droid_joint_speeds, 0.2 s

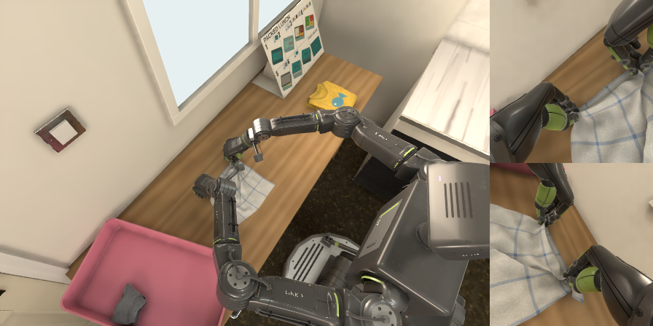R joints 83 17 -87 61 80 -49 6, 646 -19 25, 2 2 -100, 76 65 2, 0, tips 14 40 125, 23 49 125, 5 49 126, -13 47 122, -28 49 109. L joints 97 28 -112 78 67 -49 62, 640 136 24, 1 -2 -100, -100 4 -1, 0, tips 15 -40 125, 22 -52 126, 4 -49 126, -13 -48 122, -28 -48 109. Torso joints 293. Base. Camera 275 387 980, 30 -39 -87, -80 -60 -1

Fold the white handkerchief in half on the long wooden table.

[-0.03, -0.03, 0.02, -0.10, 0.03, 0.02, -0.09, 0.99, 0.000, 0.000, 0.000, 0.000, 0.000, 0.000, 0.000, 0.000, 0.000, 0.000, 0.000, 0.000, 0.000, 0.000, 0.000, 0.01, -0.04, -0.08, -0.07, 0.05, 0.08, -0.01, 1.00, 0.000, 0.000, 0.000, 0.000, 0.000, 0.000, 0.000, 0.000, 0.000, 0.000, 0.000, 0.000, 0.000, 0.000, 0.000, -0.011, 0.000, 0.000, 0.00]
